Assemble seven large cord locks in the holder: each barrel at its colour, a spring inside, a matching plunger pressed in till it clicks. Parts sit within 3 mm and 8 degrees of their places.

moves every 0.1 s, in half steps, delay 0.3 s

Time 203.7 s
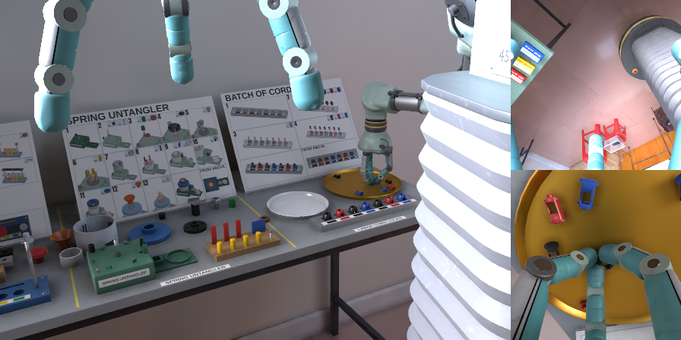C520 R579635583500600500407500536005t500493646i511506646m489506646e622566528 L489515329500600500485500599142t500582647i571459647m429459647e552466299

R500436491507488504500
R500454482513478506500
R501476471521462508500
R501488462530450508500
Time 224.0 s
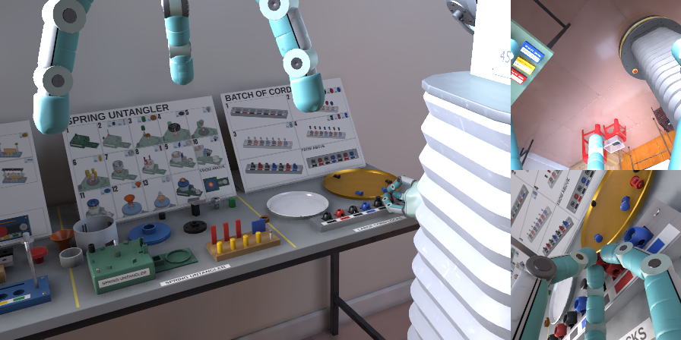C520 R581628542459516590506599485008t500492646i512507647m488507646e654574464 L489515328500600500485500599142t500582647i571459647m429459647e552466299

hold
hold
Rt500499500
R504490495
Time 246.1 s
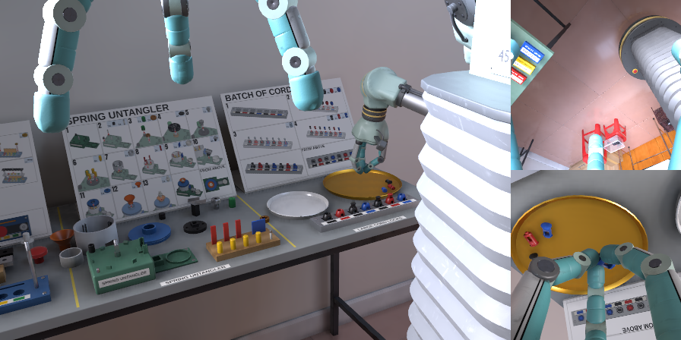C520 R568618564491598518410484540005t500495646i512507646m489506646e627578511 L488515329500600500485500599142t500582647i571459647m429459647e552466299

R531500482576406468500
R534500477577412462500
R536502468580418455500
R537502465580424450500
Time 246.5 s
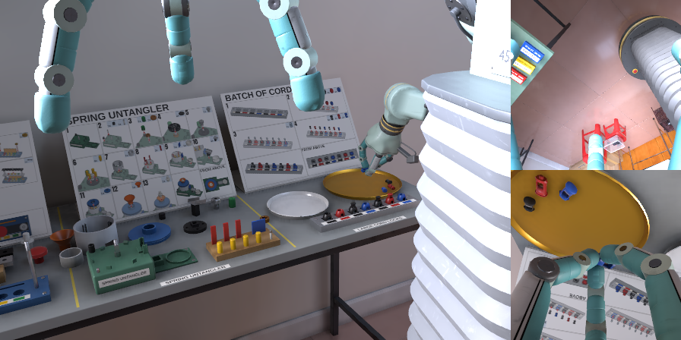C520 R572618564478584550406494468005t500495646i511507646m489506646e642576498 L489515329500600500485500599142t500582647i571459647m429459647e552466299

R536502462578434449500
R536500464574446449500
R534502463570456452500
R531502464565464454500
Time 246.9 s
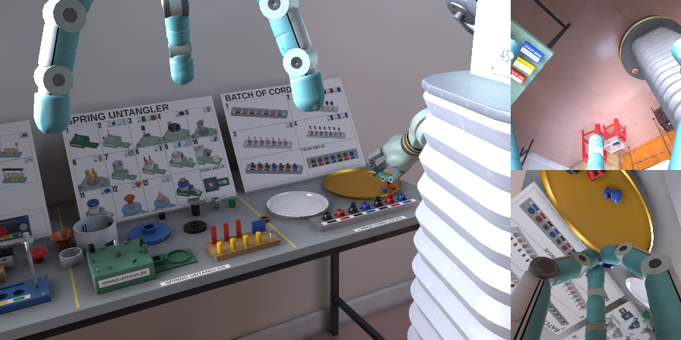C520 R578618560468562572436542436005t500495646i511507646m489506646e657569486 L489515328500600500485500599142t500582647i571459647m429459647e552466299

R529502463560470456500
R531502464557476457500e495506428
R531506464554480458500e503496462
R528508465551484460500e506494487
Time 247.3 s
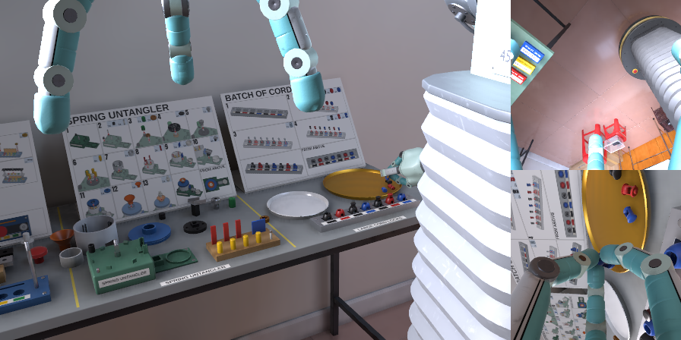C520 R584618553462539584471581449005t500495646i511507646m489506646e660568470 L489515328500600500485500599142t500582647i571459647m429459647e552466299

R522512473542488469500
R515514483530492479500
R509510491517496488500
hold
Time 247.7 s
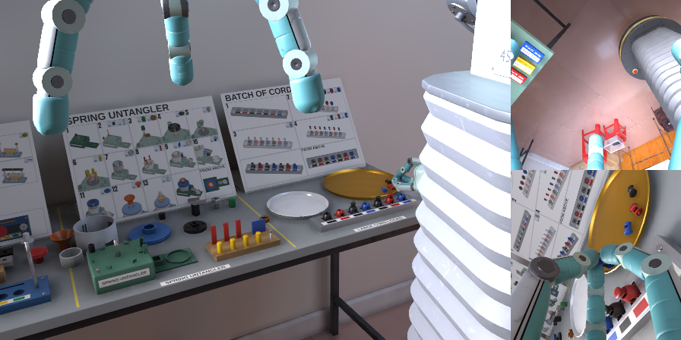C520 R589619547460522589498597475005t500495646i511507646m489506646e661568461 L489515328500600500485500599142t500582647i571459647m429459647e552466299

hold
hold
hold
hold
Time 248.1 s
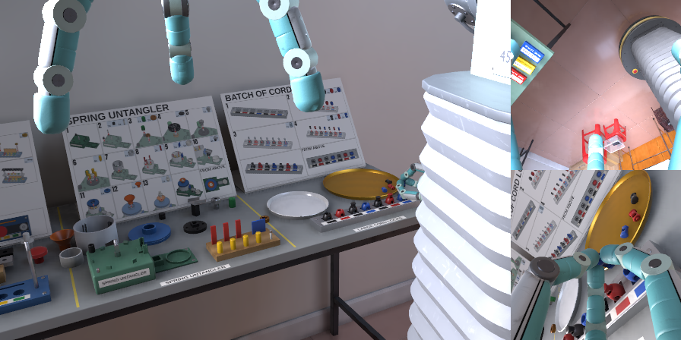C520 R590621545459516590506599486005t500495646i511507646m489506646e660568461 L489515328500600500485500599142t500582647i571459647m429459647e552466299

R501500503
hold
R500500504
R501500503
Rt500503499i495496497m504497498
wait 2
R502508501
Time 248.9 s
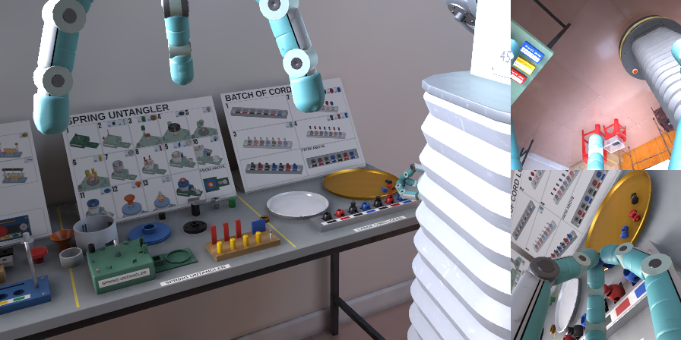C520 R590621545459516590506599486005t500495646i511507646m489506646e660569461 L489515328500600500485500599142t500582647i571459647m429459647e552466299

R502518501t500503499i496498498m502498499
R502524501t500502499i497498499
R502522501
R502520501
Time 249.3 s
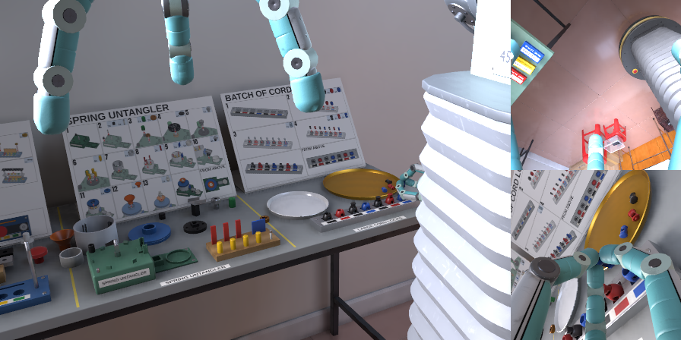C520 R590621545459516590506599486005t500495646i511506646m489506646e660569461 L489515328500600500485500599142t500582647i571459647m429459647e552466299

R502516501m502499500
R502514501
R502510501i498498498
Rm502498499
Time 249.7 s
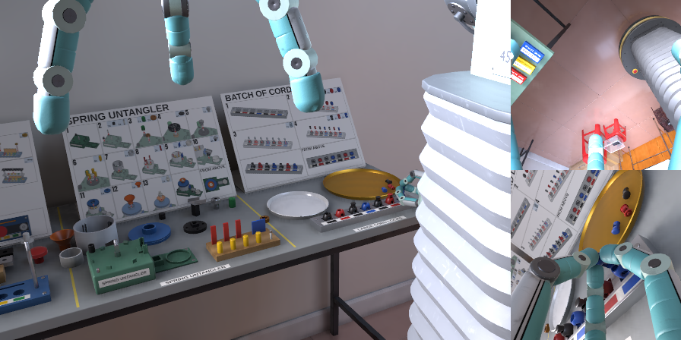C520 R590626545459515590506599486005t500494647i512506646m488506646e658570463 L489515328500600500485500599142t500582647i571459647m429459647e552466299

Ri498499499
hold
hold
hold
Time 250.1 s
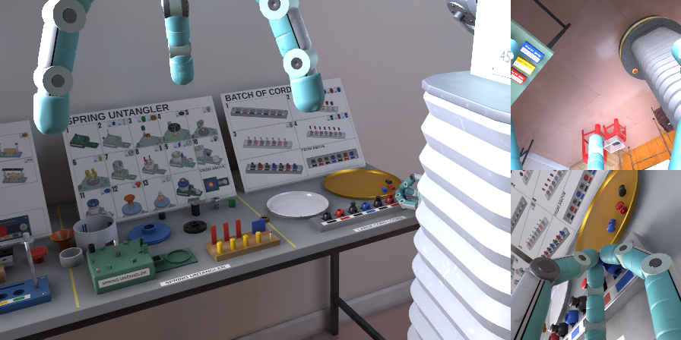C520 R590627545459516590506599486005t500494646i512506646m488506647e657571463 L489515328500600500485500599142t500582647i571459647m429459647e552466299

Rt500501499i499499499m501499499
Rt500499500i500500499m501500500
Rt500498500i501501500m499501500
Rt500497500i503502500m497502500
Rt500496500i504502500m496502500
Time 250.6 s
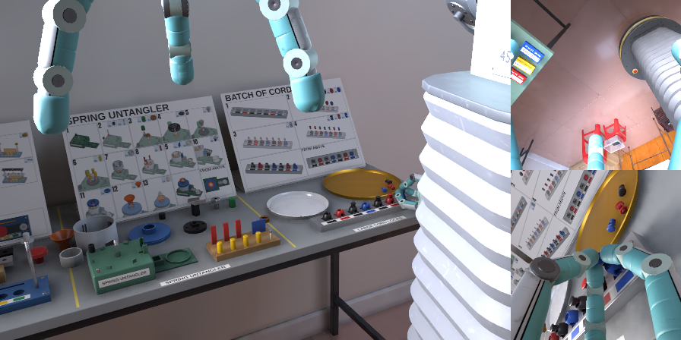C520 R590627545459516590506599486006t500494646i512507646m488506647e657571463 L489515328500600500485500599142t500582647i571459647m429459647e552466299

Rt500491500i505503500m495503500
Rt500492500i502501501m499501500
Ri499499501
R504490497
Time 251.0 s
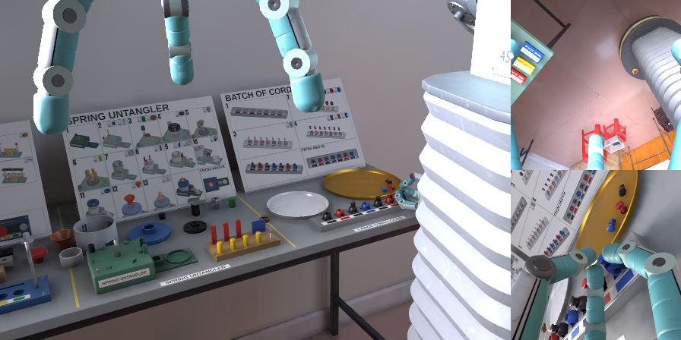C520 R590627545459516590506599486010t500492646i514508646m487507647e657571463 L489515328500600500485500599142t500582647i571459647m429459647e552466299

R508476488i498499500
R509460487
R505448494496500505500
R500454513487502514500
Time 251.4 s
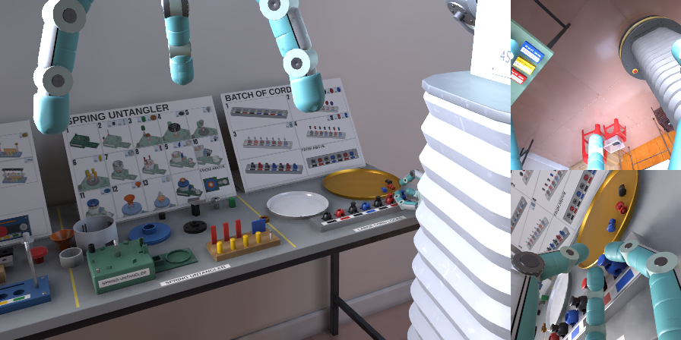C520 R590627545459516590506599486019t500483646i516509647m485509647e658571463 L489515328500600500485500599142t500582647i571459647m429459647e552466299

R494470535473506523500
R487486554461512534500e496504518
R481494566452516543500e490510533
R478494572448520548500e493508555
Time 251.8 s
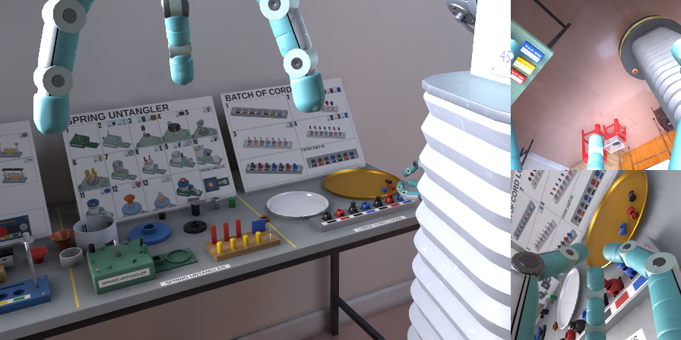C520 R591620544459517589504598483018t500483646i515509647m485508647e661567460 L489515328500600500485500599142t500582647i571459647m429459647e552466299

R480494573444524550500
R481494571441528551500
R484496568440532550500
R484498568434540552500
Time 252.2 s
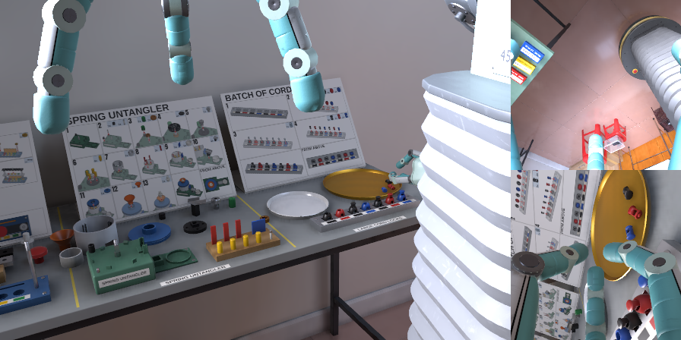C520 R588618554461531587478588459018t500483646i515509647m485509647e661568465 L489515328500600500485500599142t500582647i571459647m429459647e552466299

R483498570428550556500
R483496570422560560500
R487496567419572560500
R492496561418582558500
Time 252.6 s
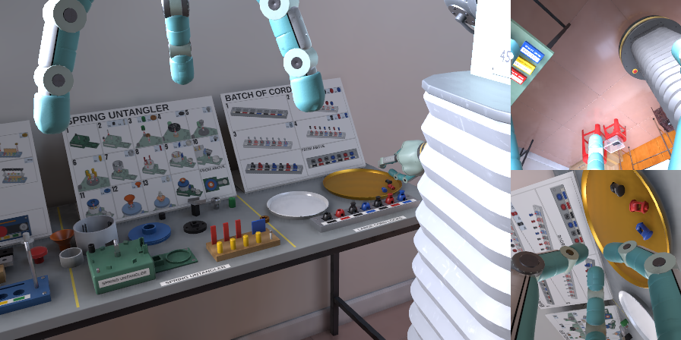C520 R585618566464549579445557440018t500483646i515509647m485509647e661565483 L489515328500600500485500599142t500582647i571459647m429459647e552466299

R495496551419590552500
R500496540422596546500
R505494531425602539500
R510496521429608532500
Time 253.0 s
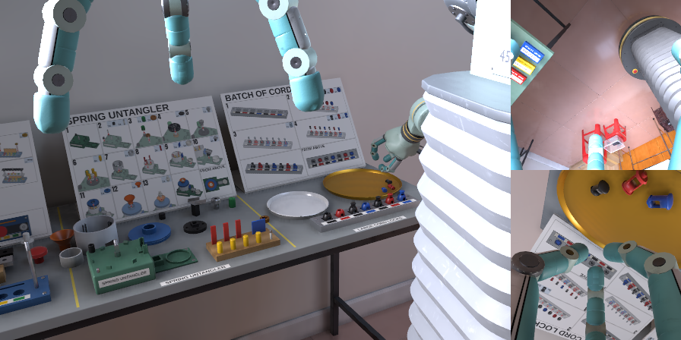C520 R583618577471569566414510451018t500483646i515509647m485508647e656562501 L489515329500600500485500599142t500582647i571459647m429459647e552466299

R514494512433612523500
R520496501437612514500
R523496494444608506500
R526500488453598499500
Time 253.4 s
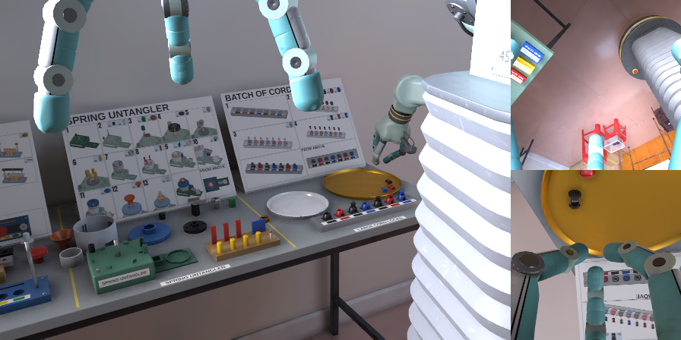C520 R583618584481588543404474512018t500483646i515509647m485508647e646562514 L489515329500600500485500599142t500582647i571459647m429459647e552466299

R523506485464582496500
R520514486474562494500
R515518487482544496500
R509516491488526496500
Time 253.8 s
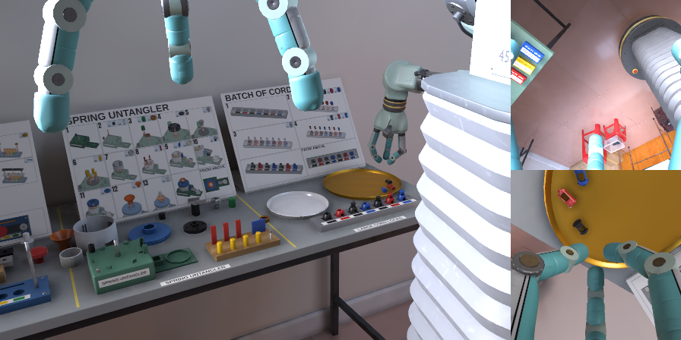C520 R587619583493599516437483576018t500483646i515509647m485509647e640558525 L488515329500600500485500599142t500582647i571459647m429459647e552466299

hold
hold
hold
hold
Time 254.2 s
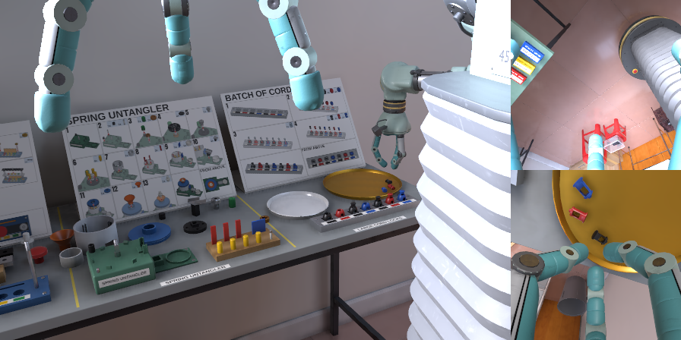C520 R590622581500600501471499596018t500483646i515509647m485509647e637555528 L489515329500600500485500599142t500582647i571459647m429459647e552466299

hold
R504496497
hold
hold
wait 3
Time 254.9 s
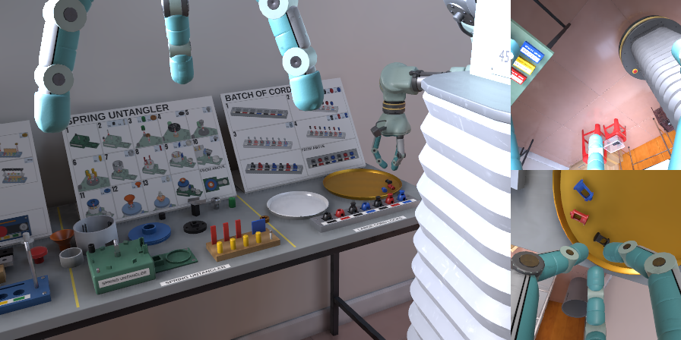C520 R590622580500600500472500596018t500483646i515509647m485509647e637555529 L489515329500600500485500599142t500582647i571459647m429459647e552466299

hold
Rt500504501i502501500m499501500
hold
Rt500505500
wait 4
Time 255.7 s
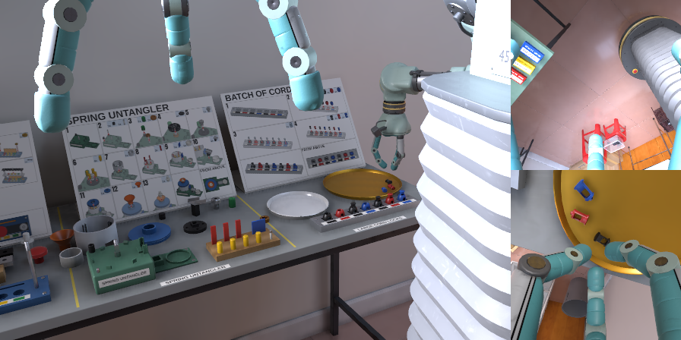C520 R590622580500600500472500596018t500486647i516509647m484509647e637555529 L489515329500600500485500599142t500582647i571459647m429459647e552466299

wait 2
R502516496
R502534496500502500500
R502544496
R503542499
R503538499
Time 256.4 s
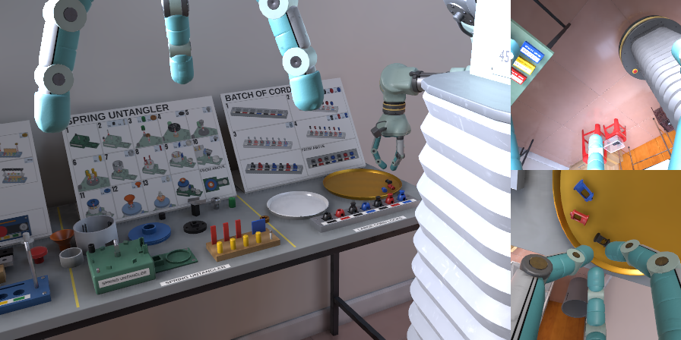C520 R590624580500600500472500596017t500489647i517510647m484509647e637556529 L489515329500600500485500599142t500582647i571459647m429459647e552466299

R503532499
R501524498
R503518499
hold
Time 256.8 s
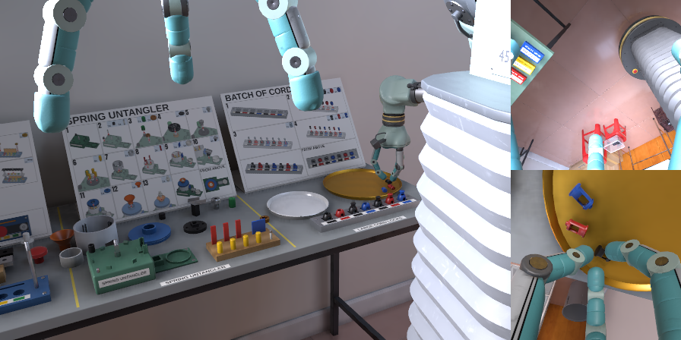C520 R590631580500600500473500596017t500489647i517510647m484509647e634560527 L488515329500600500485500599142t500582647i571459647m429459647e552466299

hold
Rt500499500m499501500
hold
Rm498501500
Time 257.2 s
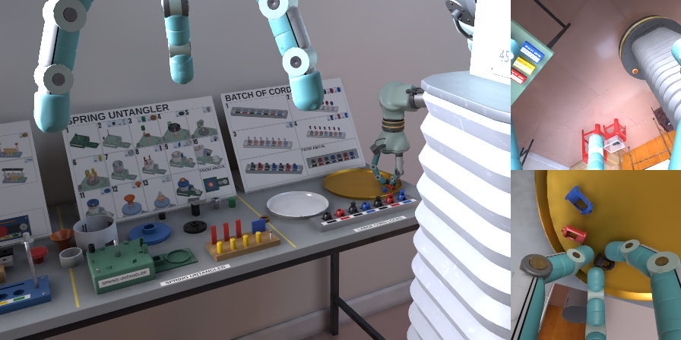C520 R590635580500600500473500596016t500489647i516509647m484509647e633562526 L489515329500600500485500599142t500582647i571459647m429459647e552466299

Rt500504500i496498500m503498500
hold
Rt500505500i496498500m504498500
Rt500505500i496498500m504498500
Ri496498500m504498500
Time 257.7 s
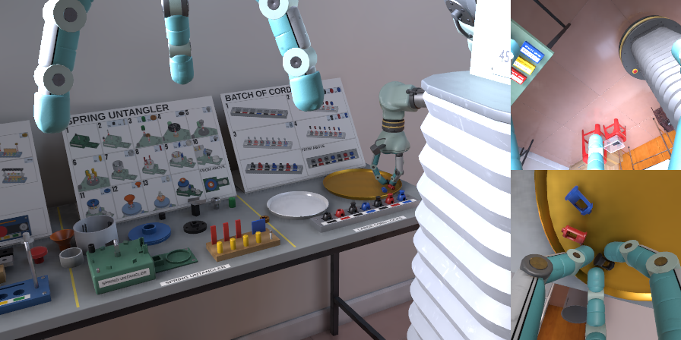C520 R590635580500600500473500596014t500490647i515509647m484509646e633562526 L489515329500600500485500599142t500582647i571459647m429459647e552466299

Rt500501500i496497500m504497500
Rt500502498i496498498m503498498
Rt500504497i495497496m505497496
R501498498t500505497
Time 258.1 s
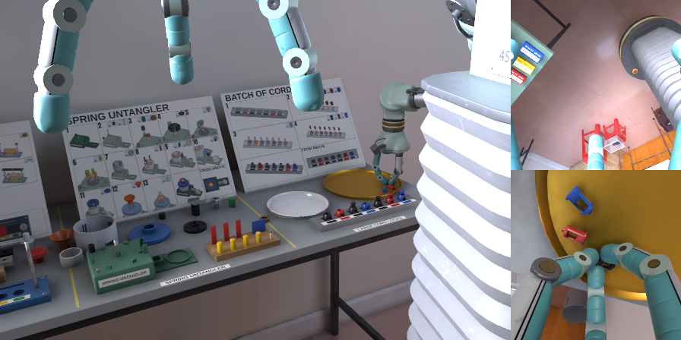C520 R590634580500600500473500596006t500495647i511507647m488507647e633562526 L489515329500600500485500599142t500582647i571459647m429459647e552466299

R501484498
R501466498m504497498e511490501
R503442499i496497498
R502426496502498501500
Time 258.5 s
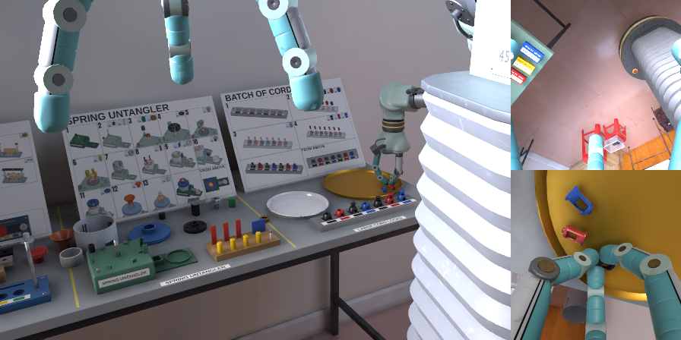C520 R590635580500600500473500596005t500495646i511506646m488507646e633562526 L489515329500600500485500599142t500582647i571459647m429459647e552466299

R499422493504490502500
R493432488507482504500
R483456476513466504500
R473478464522448506500e525520463
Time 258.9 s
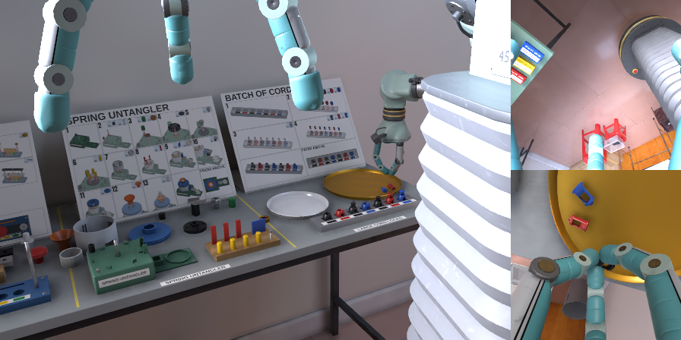C520 R590625580500600501472499596005t500495646i511506646m488507646e636558527 L488515329500600500485500599142t500582647i571459647m429459647e552466299

R462494450531428504500e526540443
R454498439540412504500e528548429
R448498430548400497500e530544426
R444498423556392490500e528540425
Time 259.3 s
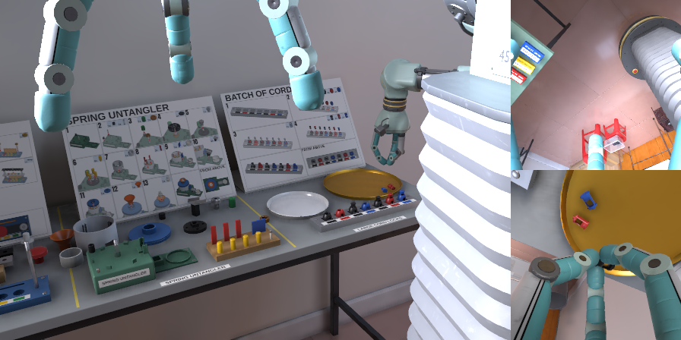C520 R587618577497600508455492589005t500495646i511506646m488507646e641555525 L489515329500600500485500599142t500582647i571459647m429459647e552466299

R440498422562390482500
R439500421566392475500
R438500423570398467500
R440500423572402462500
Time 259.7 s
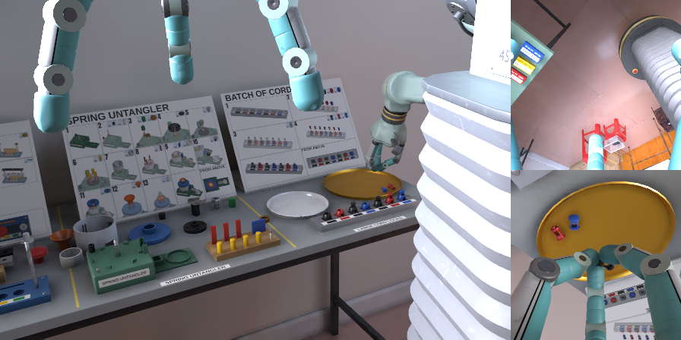C520 R577618565486593534411473536005t500495646i511506646m488507646e646563513 L489515329500600500485500599142t500582647i571459647m429459647e552466299

R440500423576408455500
R440500423577414449500
R439500425580420441500
R439500425585428437500
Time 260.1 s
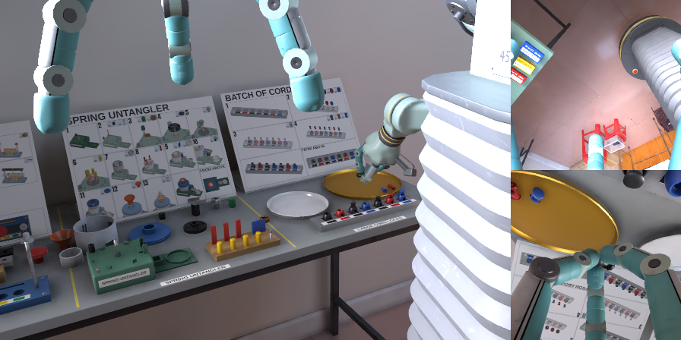C520 R567618553476580555404488475005t500495646i511506646m488507646e649567504 L489515328500600500485500599142t500582647i571459647m429459647e552466299

R438502427587434431500
R439502425588442430500
R441500431584452430500
R447500436577462433500
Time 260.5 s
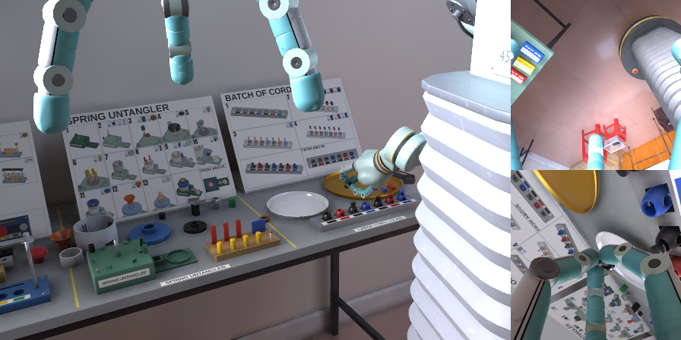C520 R554618538466555576438548438005t500495646i511506646m488507646e644572504 L489515328500600500485500599142t500582647i571459647m429459647e552466299

R455504447567474441500
R465510458555482451500e436534486
R475514470539490466500
R485514481526494479500
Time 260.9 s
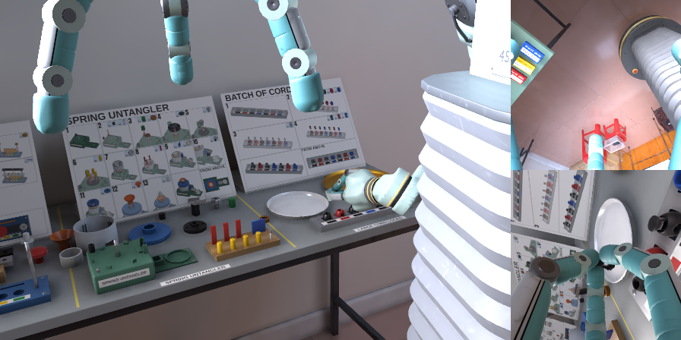C520 R543618527460529587484591463005t500495646i511506646m488507646e631581502 L488515328500600500485500599142t500582647i571459647m429459647e552466299

R494510490512496490500
Ri495498498m505498498
hold
R502498501500500500500
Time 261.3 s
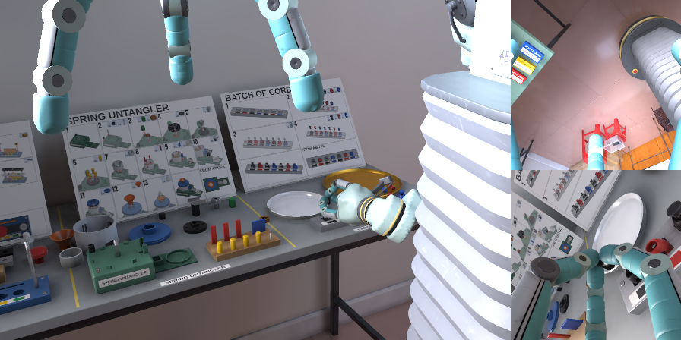C520 R539620521459516590505599485005t500495646i511506646m488507646e621586500 L488515328500600500485500599142t500582647i571459647m429459647e552466299

hold
R502500501
R501510503t500502499i497497498m504498498
R501518503
R501522503i497498499m503498499
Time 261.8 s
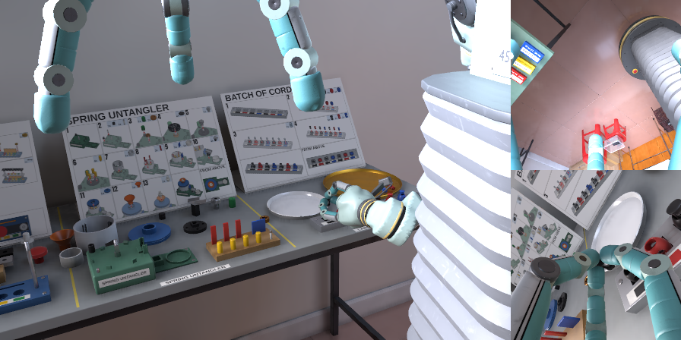C520 R539621521458515590506599486005t500495646i511507646m488507646e621586499 L489515328500600500485500599142t500582647i571459647m429459647e552466299

R501522503t500502499i498499499
R501520503
R502518501
R502512501m502499499
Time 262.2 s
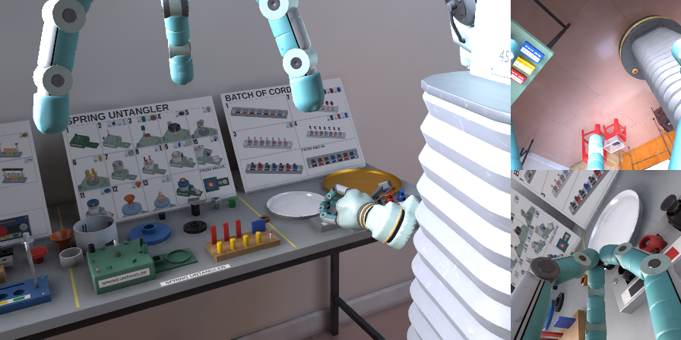C520 R539623521458515590506599486005t500495646i511506646m488507646e620586499 L489515328500600500485500599142t500582647i571459647m429459647e552466299

R502508501
R502504501
hold
Rt500501500
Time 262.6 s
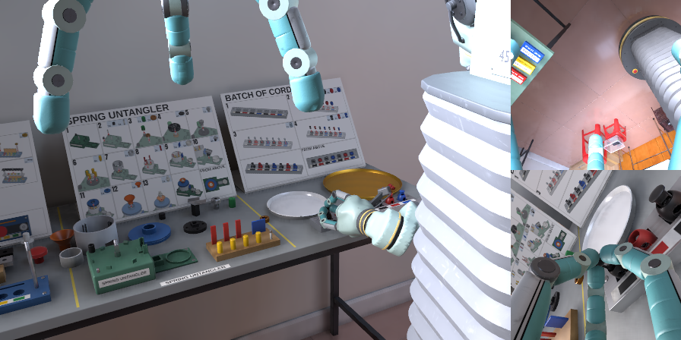C520 R538627522458515590506599486005t500495646i511507646m488507646e619587498 L489515328500600500485500599142t500582647i571459647m429459647e552466299

hold
hold
hold
hold
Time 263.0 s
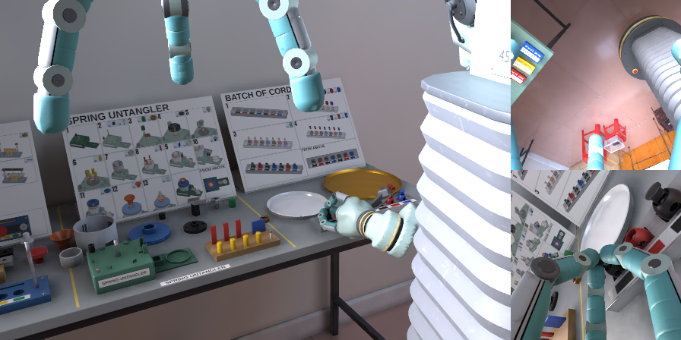C520 R538627522458515590506599486006t500495646i511507646m488507646e619587498 L489515328500600500485500599142t500582647i571459647m429459647e552466299

hold
R503500504
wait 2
R502498501
hold
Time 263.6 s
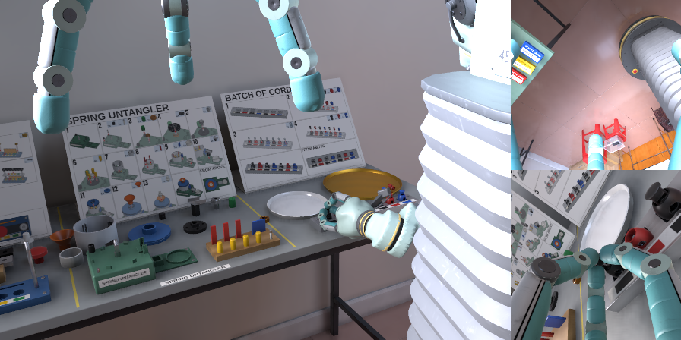C520 R538627522458515590506599486006t500495647i511507646m488507646e619587498 L489515328500600500485500599142t500582647i571459647m429459647e552466299

Ri499499499
Rt500501500i499500500m501500500
Rt500499500i501500500m499500500
Rt500497500i502501500m498501500
Rt500496500i503502500m497502500
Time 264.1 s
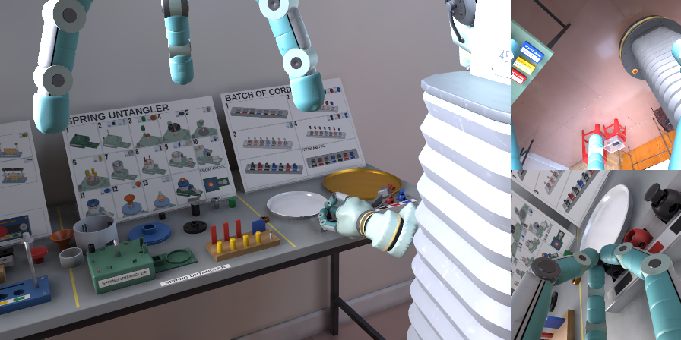C520 R539628522458515590506599486006t500495647i512507646m488507646e619587498 L489515328500600500485500599142t500582647i571459647m429459647e552466299

Rt500495500i504502500m496502500
Rt500491500
Ri501500500m499500500
Ri499500500m501499500
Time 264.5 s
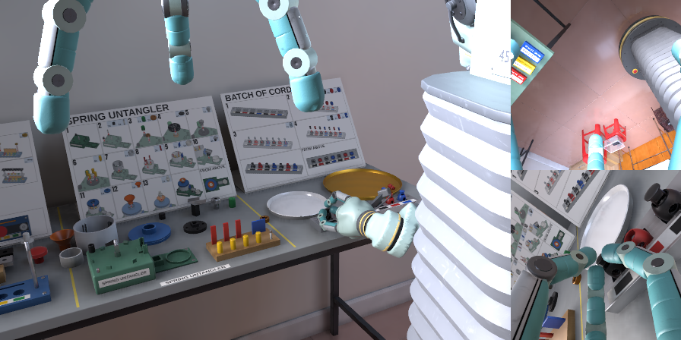C520 R539628522458515590506599486012t500491647i514508646m486509647e619587498 L489515328500600500485500599142t500582647i571459647m429459647e552466299

hold
R501496498
R504482491
R510466485
